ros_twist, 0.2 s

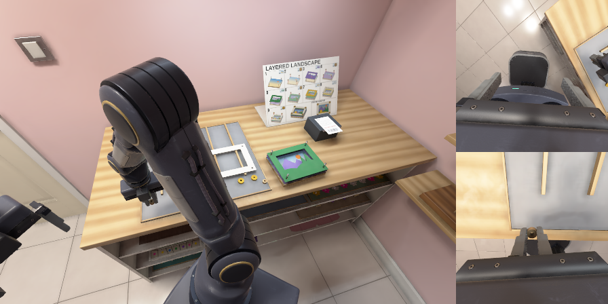R 382 -259 82, 1 0 -100, -68 -73 -1, 16. L 377 -11 291, 0 0 -100, 0 -100 0, 110. Base. Head -64 48. Camera 7 -72 691, 29 -61 -74, -90 -43 0

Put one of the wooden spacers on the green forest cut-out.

right_twist: {linear: {x: -0.089, y: -0.134, z: 0.106}, angular: {x: -0.01, y: 0.02, z: -0.08}}
right_gripper: {position: 0.000}
left_twist: {linear: {x: -0.002, y: 0.000, z: 0.001}, angular: {x: 0.00, y: 0.00, z: 0.00}}
left_gripper: {position: 0.110}
cmd_vel: {linear: {x: 0.000, y: 0.000}, angular: {z: 0.00}}
head: {pan: 0.00, tilt: 0.00}
